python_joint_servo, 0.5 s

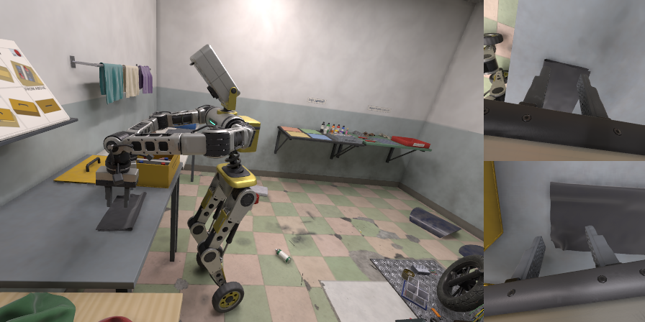R joints 81 -1 -90 61 -98 86 61, 492 51 894, 0 0 -100, -3 100 0, 57. L joints 101 49 -108 79 99 -78 -75, 532 315 962, 6 -3 -100, 97 -22 7, 39. Torso joints 418. Base. Camera 492 1041 1400, -45 -82 -35, -89 44 13
right.servo_j([1.420, -0.025, -1.576, 1.068, -1.704, 1.497, 1.065])
right.gripper.move(0.057)
left.servo_j([1.765, 0.861, -1.881, 1.372, 1.723, -1.368, -1.309])
left.gripper.move(0.039)
torso.move(0.418)
base.move(0.000, 0.000, 0.000)

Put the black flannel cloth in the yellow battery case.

right.servo_j([1.345, -0.007, -1.593, 1.073, -1.747, 1.418, 1.319])
